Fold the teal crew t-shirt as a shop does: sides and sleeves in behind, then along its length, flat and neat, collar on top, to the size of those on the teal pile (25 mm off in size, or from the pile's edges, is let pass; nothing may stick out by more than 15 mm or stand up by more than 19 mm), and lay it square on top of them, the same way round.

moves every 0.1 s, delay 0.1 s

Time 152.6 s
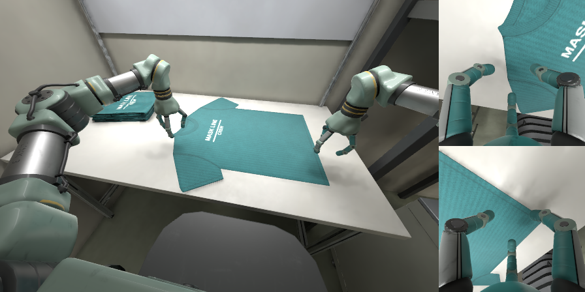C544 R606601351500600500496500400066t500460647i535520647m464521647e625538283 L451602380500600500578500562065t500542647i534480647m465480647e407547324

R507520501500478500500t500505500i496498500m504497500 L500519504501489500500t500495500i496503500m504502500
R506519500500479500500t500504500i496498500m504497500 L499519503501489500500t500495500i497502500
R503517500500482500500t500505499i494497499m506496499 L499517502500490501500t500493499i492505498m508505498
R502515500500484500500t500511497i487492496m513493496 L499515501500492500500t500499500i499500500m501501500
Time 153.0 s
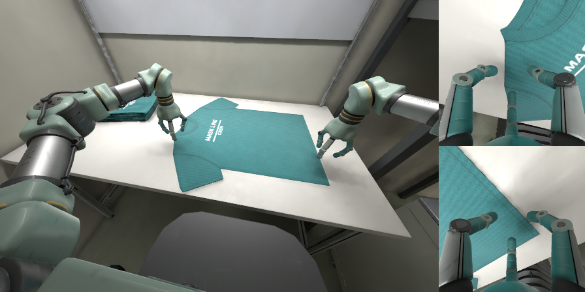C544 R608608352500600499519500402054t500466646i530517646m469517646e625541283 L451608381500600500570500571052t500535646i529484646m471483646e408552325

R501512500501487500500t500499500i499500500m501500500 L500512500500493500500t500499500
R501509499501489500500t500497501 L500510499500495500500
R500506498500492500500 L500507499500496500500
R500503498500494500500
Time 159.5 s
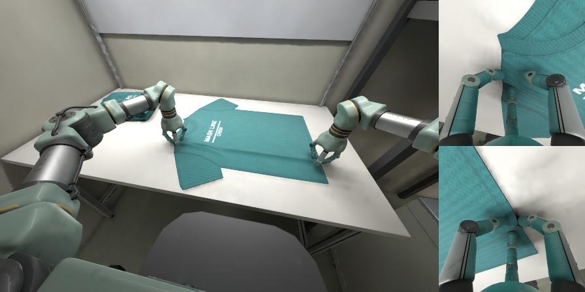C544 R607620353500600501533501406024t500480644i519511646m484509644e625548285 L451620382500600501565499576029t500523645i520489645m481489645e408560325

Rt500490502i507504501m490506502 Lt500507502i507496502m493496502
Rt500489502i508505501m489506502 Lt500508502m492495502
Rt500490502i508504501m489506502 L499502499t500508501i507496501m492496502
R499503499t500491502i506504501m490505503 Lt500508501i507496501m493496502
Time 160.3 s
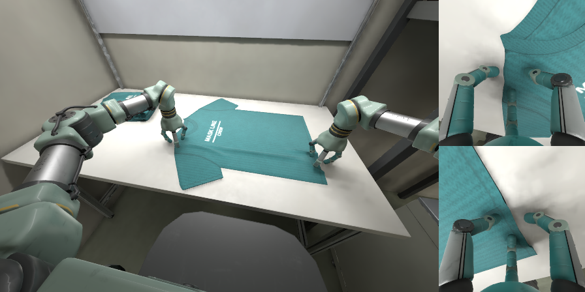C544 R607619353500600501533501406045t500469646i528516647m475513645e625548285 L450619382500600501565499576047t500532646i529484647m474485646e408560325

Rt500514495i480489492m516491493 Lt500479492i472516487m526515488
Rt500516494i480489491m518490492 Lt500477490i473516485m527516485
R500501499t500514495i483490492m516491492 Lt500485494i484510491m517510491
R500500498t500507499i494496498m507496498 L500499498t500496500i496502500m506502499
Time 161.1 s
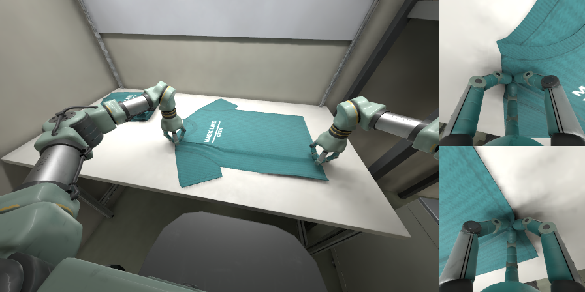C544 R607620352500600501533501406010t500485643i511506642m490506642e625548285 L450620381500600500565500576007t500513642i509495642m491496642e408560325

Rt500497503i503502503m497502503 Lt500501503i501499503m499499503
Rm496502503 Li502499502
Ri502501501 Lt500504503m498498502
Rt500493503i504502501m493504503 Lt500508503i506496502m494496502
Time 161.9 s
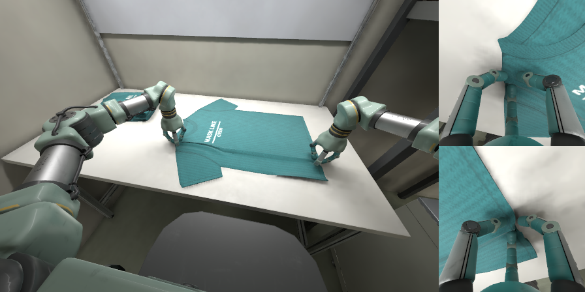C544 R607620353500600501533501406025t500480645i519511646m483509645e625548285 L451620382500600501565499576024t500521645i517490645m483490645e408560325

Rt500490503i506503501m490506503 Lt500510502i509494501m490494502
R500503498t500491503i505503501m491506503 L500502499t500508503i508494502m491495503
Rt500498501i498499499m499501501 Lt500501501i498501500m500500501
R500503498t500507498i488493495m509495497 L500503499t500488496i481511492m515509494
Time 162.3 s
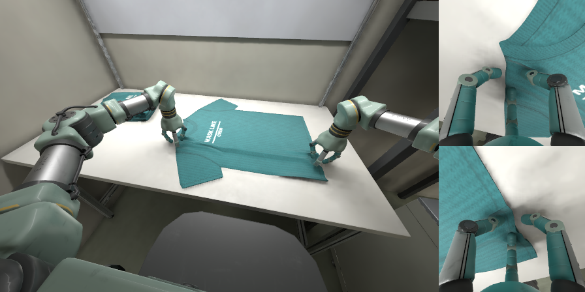C544 R607620353500600501533501406032t500477646i523513646m480511645e625548285 L451619382500600501565499576036t500526646i524486647m478488646e408560325

Rt500515494i478487489m519490491 Lt500476489i468519481m529516483
R500502499t500519492i475486486m523487487 L500502499t500473485i466520476m532519477
Rt500517492i479488487m520488487 Lt500481490i479512485m522512484
R500499498t500509497i489494495m512494494 L500499498t500488495i486508492m515508492
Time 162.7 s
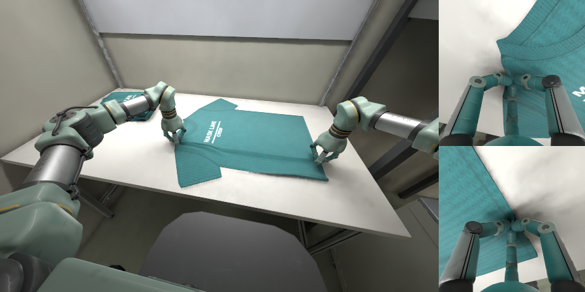C544 R607620352500600500533500406002t500489641i507503639m493503640e625548284 L450620381500600500565500576003t500513641i507496639m492496639e408560324

R499500498t500504499i494497499m506497498 L499501498t500491497i489506495m511506495
R500501499t500501501i498500501m503500501 Lt500493498i492505497m509504497
R500502499t500500501i500501502m501501501 Lt500496499i495502499m505502499
Rt500499502i502502503m499502502 Lt500498500i498500500m502500500
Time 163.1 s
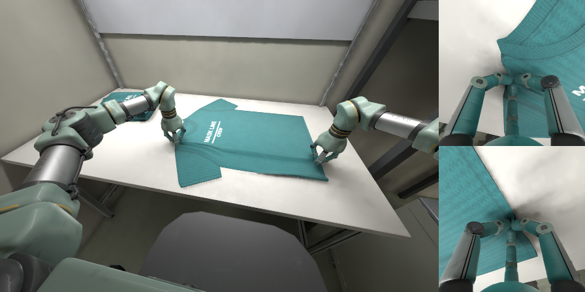C544 R607620353500600501533501406005t500489643i509505643m491504643e625548285 L451620382500600501565499576005t500513643i507495642m491495643e408560325

R500503499t500497502i503502502m498502502 L500503499t500500501i500499501m500499501
Ri503502502m497502502 Lt500501502i502499502m499498502
Rt500496502m497502502 Li502499502
Rt500495503i504503502m495503503 Lt500504502i505498502m496498502
Rt500492504i506504503m493505504 Lt500506503i507496503m494496503
Ri507504503m492505504 Lt500507503i508496503m492496503
R500503498t500491504i507504503m491506504 Lt500507503i508496503m492495503
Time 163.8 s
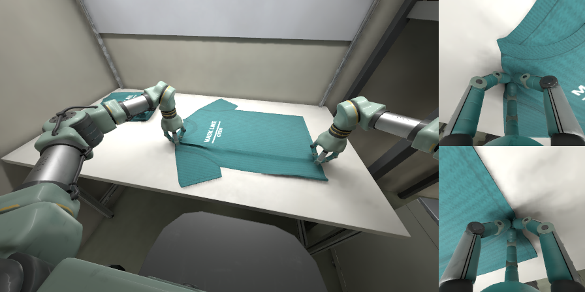C544 R607620353500600501533501406010t500487644i512507645m489506644e625548285 L451620382500600501565499576011t500514644i512493645m489494644e408560325

Rt500491504i507505503m491506504 L500504499t500508503i507496503m492495503
Rt500490504i507505503m491506504 Lt500508503i507496503m492495503
Rt500490503i504502501m491506503 Lt500508503
Rt500490503i503502501m491506503 Li506496502m493496503
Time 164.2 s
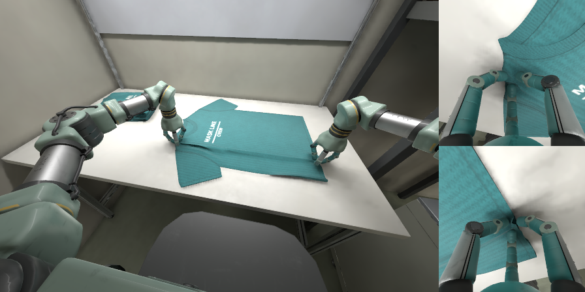C544 R607620353500600501533501406018t500484645i517510647m486508645e625548285 L451620382500600501565499576020t500518646i515491646m485491645e408560325

Rt500490503i502501501m491506503 Lt500507503i506496502
Lm494497503
Rm492505504
Rt500499501i497498499m499501501 Li504498502
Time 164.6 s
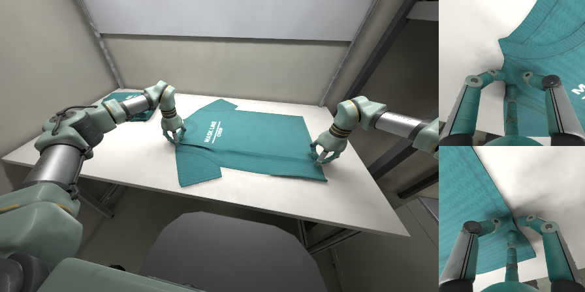C544 R607620353500600501533501406023t500481646i518510647m484509646e625548285 L451619382500600501565499576025t500520647i518489647m483490646e408560326

Rt500504499i492496496m505497498 Lm495497503
R499505500t500508497i488493494m510495496
Rt500506498i491495496m507496497
Rt500502500i497498499m503498499 Li503499502
Rt500499501i501501501m499500501
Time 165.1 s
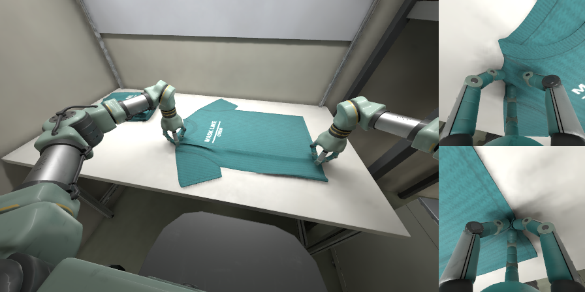C544 R607620353500600501533501406007t500487643i509506643m490506643e625548285 L451619382500600501565499576025t500521647i518489647m483490647e408560325

Rt500497502i503501502m498501502 Lt500504502i502500502
Rt500499501i500500501m500500501 Lt500499500i499501499m500500501
Rt500503500i495497498m504497498 L500504499t500491496i488507494m511506495
Rt500504499i494496497m505497497 L500503499t500483492i480512488m519511489
Ri496497498m504498499 L499502499t500483492i480512488m520512488
R500502498t500505498i493496496m507496496 Lt500485492i482511487m519511487
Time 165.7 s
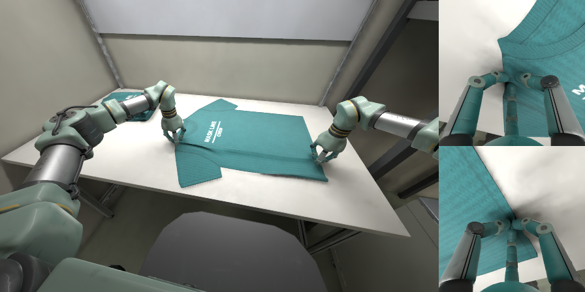C544 R607620353500600501533501406005t500489643i508505643m491505643e625548285 L451620382500600500565500576004t500511643i508496642m492495642e408560325

Rt500509496i487492492m513493493 L499500498t500484491i481511486m520511485
Rm513493492 Lt500485492i482510487m519511486
Ri487493492m512493493 L500501499t500486492i483510488m518510487
Ri488494493m511494494 Lt500487493i484509489m517510488
Rt500507497i489494494m510495494 L500502499m516509489
Ri490495494m510495495 Lt500488494i485509490
Rt500506497m509495495 Li486508491m515509490
R500502498t500510495i486492491m514493492 Lt500483490i480512485m521512484
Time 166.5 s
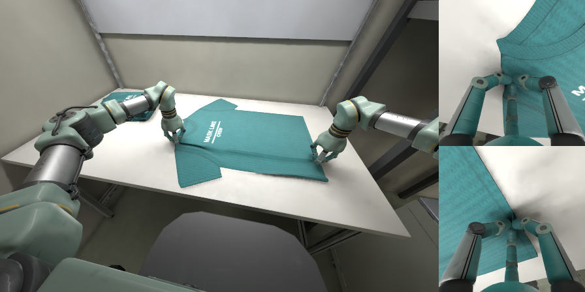C544 R607620352500600501533501406002t500490643i508504643m492504643e625548285 L451620382500600501565499576001t500510643i506496642m493496643e408560325

Rt500517490i478488483m522488484 Lt500479486i475515478m526515478
Rt500521486i473485477m526485478 Lt500477485i473515477m528516476
Rt500523485i471484474m529484475 Li473516476m528516475
Ri471484474
Rt500523485m529484475 L499501499
Ri471484474
hold
hold
L500502498
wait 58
Rt500523484
hold
hold
hold
hold
hold
hold
hold
hold
hold
hold
hold
hold
hold
hold
hold
hold
hold
hold
hold
hold
hold
hold
hold
hold
hold
hold
hold
R501501498 L499500499499500500500
R501499498499500500500 L499498499
R501495498 L500494499
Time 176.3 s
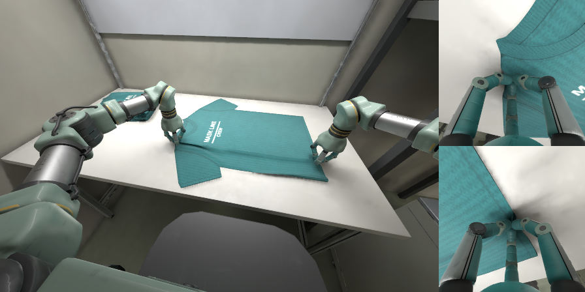C544 R607620352500600501533501406002t500491643i507504643m492504643e625548285 L450620381500600500565500576001t500510643i506496642m493496643e408560325

R500490499 L500489499499500501500
R499483499 L500483499
R499479499 L500479499
R499476498 L500476498t500477484
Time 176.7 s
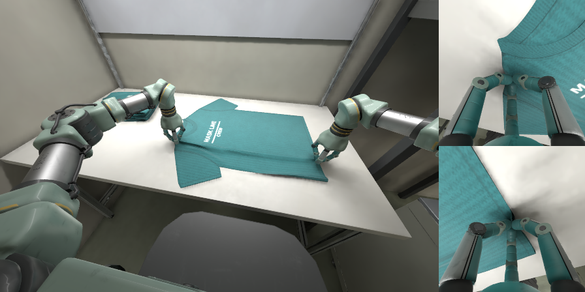C544 R607616352500600500533500406002t500491643i507504643m492504643e625545284 L450616381499600499565501576001t500510643i506496642m493496643e408557325

R500476499 L500476498
R500476499 L500476499
R500477499 L500477499
R500479499 L500479499
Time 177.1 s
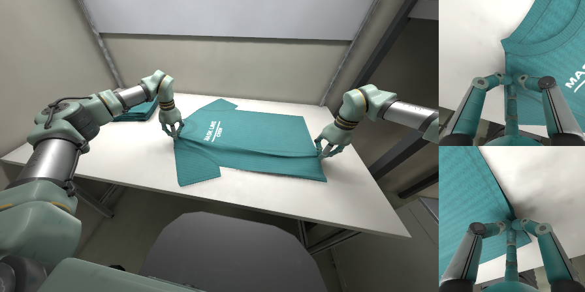C544 R607609352500600500533500406002t500491643i507504643m492504643e625541284 L450609381499600499565501576001t500510643i506496642m493496643e408553325

R500482499 L499482499
R500486499 L499486499
R499491498 L499490499
hold
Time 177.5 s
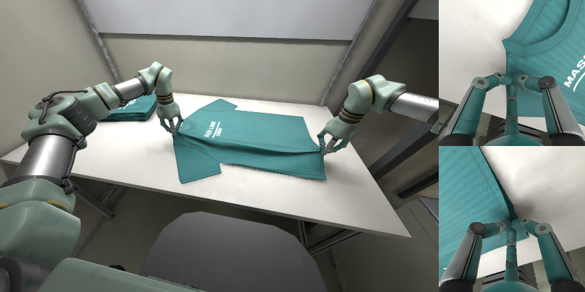C544 R607604352500600500533500406002t500491643i507504643m492504643e624538283 L450604381499600499565501576001t500510643i506496642m493496643e408550325

R500497499 L500497499
R500498499
hold
hold
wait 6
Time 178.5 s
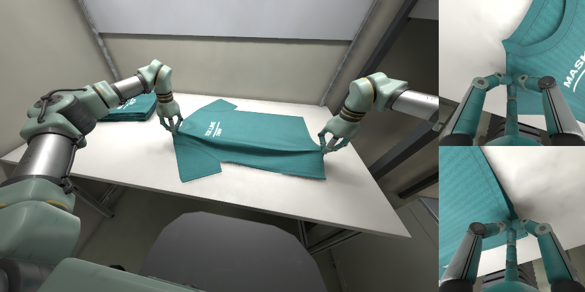C544 R607603352500600500533500406000t500491643i506504643m493504643e624538283 L450603381499600499565501576001t500510643i506496642m493496643e408549325

hold
hold
hold
hold
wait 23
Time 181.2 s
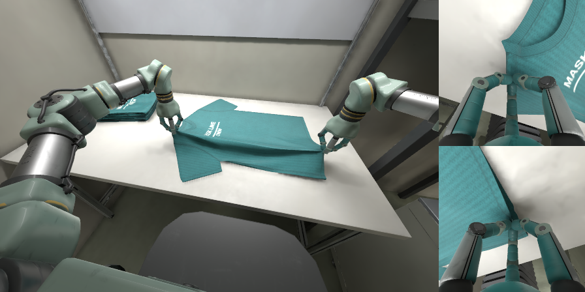C544 R607603352500600500533500406000t500491643i506504643m496505642e624538283 L450603381499600499565501576001t500510643i506496642m493496643e408550325

R500500498
R500502498
R500506496
R499510495
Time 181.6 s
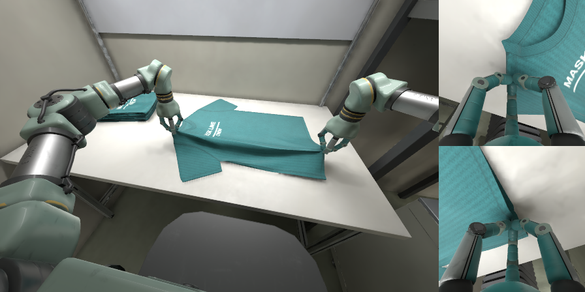C544 R607604352500600500533500406000t500491643i506504643m496505642e625539283 L450603381499600499565501576001t500510643i506496642m493496643e408550325

R499514494
R499516494
R498518493
R498518493
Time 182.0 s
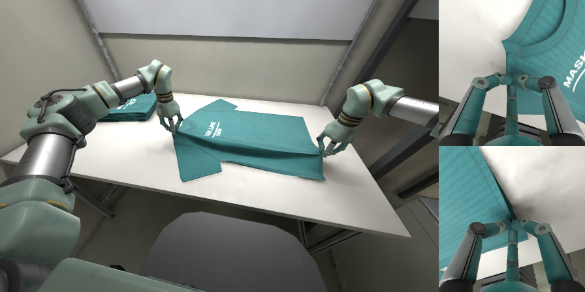C544 R607609350500600500533500406000t500491643i506504643m496505642e626542282 L450603381499600499565501576001t500510643i506496642m493496643e408550325

R498516493
R499514494
R499510495
R500506496t500523485i472484475
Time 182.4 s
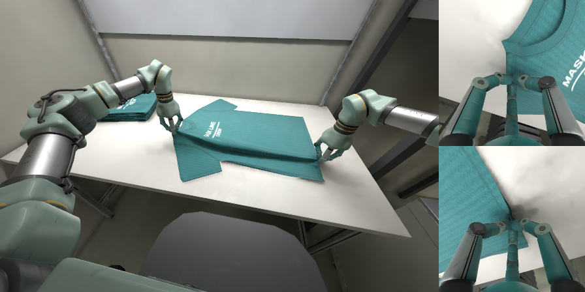C544 R606615348500600500533500406000t500491643i506504643m496505642e627545281 L450603381499600499565501576001t500510643i506496642m493496643e408550325

R500503498t500514491i481489485m516488486
Rt500496500i501501498m497499499
Rt500483503i516509503m482508504
Rt500481503i518511503m478511505
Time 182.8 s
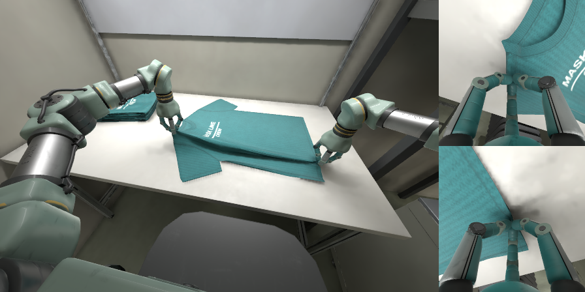C544 R606616348500600500533500406002t500488643i508504643m496504641e627545281 L450603381499600499565501576001t500510643i506496642m493496643e408550325

Ri517510504m481510505
Rt500494501i508505502m491505502
Ri502501501m498501501
hold
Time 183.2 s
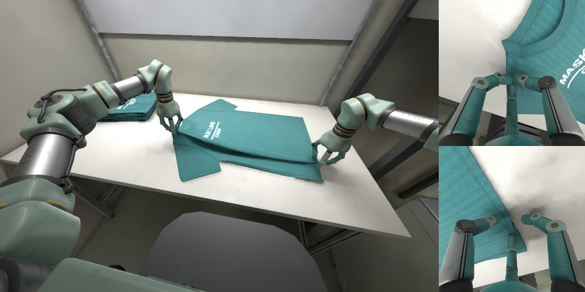C544 R606616348500600500533500406040t500472647i524514647m476514647e627545281 L450603381499600499565501576001t500510643i506496642m493496643e408550325

Rt500501500
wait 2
R499497498500502500500t500493500i507504500m493504500
R499495498500503500500
R499491497500506500500
R499488496500509500500i502501500
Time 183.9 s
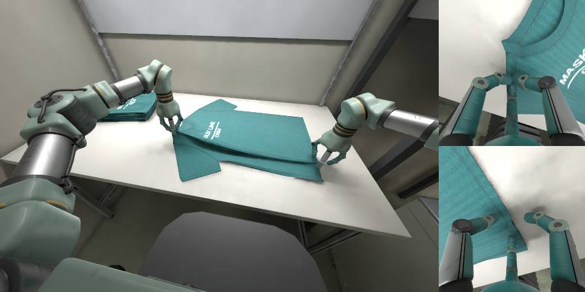C544 R606615348500600500531500405054t500465647i530517647m470517647e627545281 L450603381499600499565501576001t500510643i506496642m493496643e408550325

R498485493500513500500t500499500
R497483490500516500500
R496484486500518500500
R494486482500519500500
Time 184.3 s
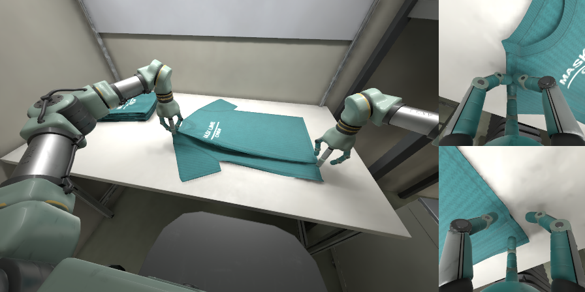C544 R605610345500600500514500401055t500465647i531518647m469518647e629543279 L450603381499600499565501576001t500510643i506496642m493496643e408550325

R494490479500520500500
R493492478500520500500
R494494478500520500500
R493497479500520500500
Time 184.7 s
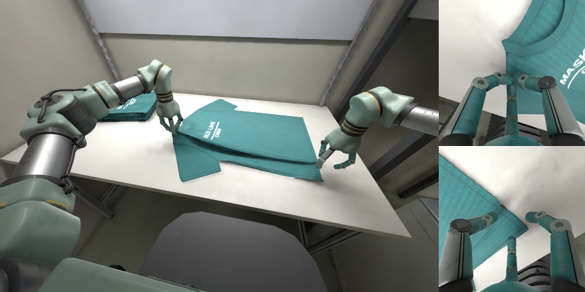C544 R603608338500600500489500401055t500465647i531518647m469518647e632542274 L450603381499600499565501576001t500510643i506496642m493496643e408550325

R494499482500520500500
R495502485500519500500
R496502489500516500500
R497502493500513500500
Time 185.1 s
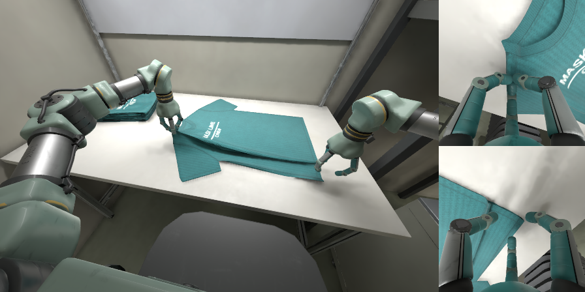C544 R602609333500600500468500405055t500465647i531518647m469518647e634543271 L450603381499600499565501576001t500510643i506496642m493496643e408550325

R498501496500509500500
R499501497500506500500
hold
hold
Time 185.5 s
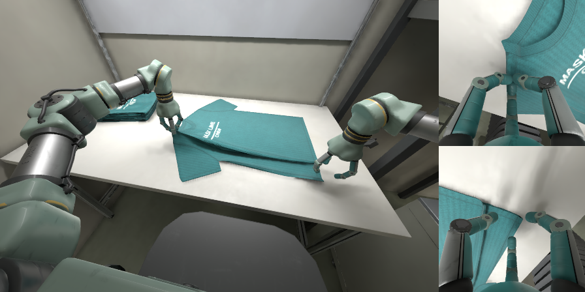C544 R601609333500600500462500408055t500465647i531518647m469518647e635544271 L450603381499600499565501576001t500510643i506496642m493496643e408550325

R500499499
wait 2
R499499499
R497500499
R495502499
R493504498
R492506498
